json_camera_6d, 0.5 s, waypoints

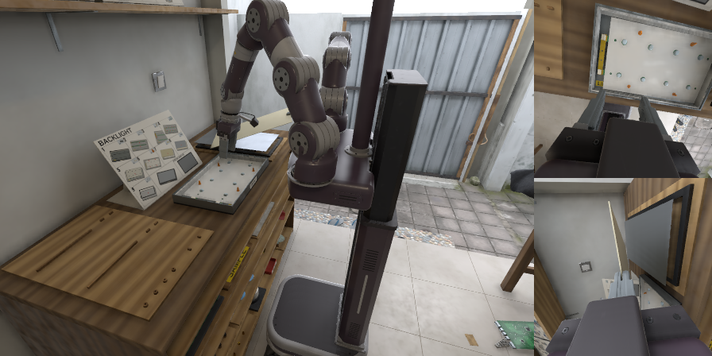R 115 -321 1417, -88 5 47, 30 83 47, 2. L -148 -101 1045, -15 83 54, 32 -47 82, 61. Base. Camera 637, -1 -87 -50
{"right": {"position": [0.115, -0.321, 1.417], "rotation": [0.362, -0.552, 0.751, 0.298, 0.832, 0.468], "gripper": 0.002}, "left": {"position": [-0.148, -0.101, 1.045], "rotation": [-0.938, -0.288, 0.194, 0.315, -0.474, 0.822], "gripper": 0.061}, "base": [0.000, 0.000, 0.000]}

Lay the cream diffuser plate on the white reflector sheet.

{"right": {"position": [0.102, -0.310, 1.378], "rotation": [0.113, -0.579, 0.807, 0.275, 0.799, 0.535], "gripper": 0.000}, "left": {"position": [-0.148, -0.101, 1.045], "rotation": [-0.938, -0.287, 0.193, 0.314, -0.475, 0.822], "gripper": 0.061}, "base": [0.000, 0.000, 0.000]}
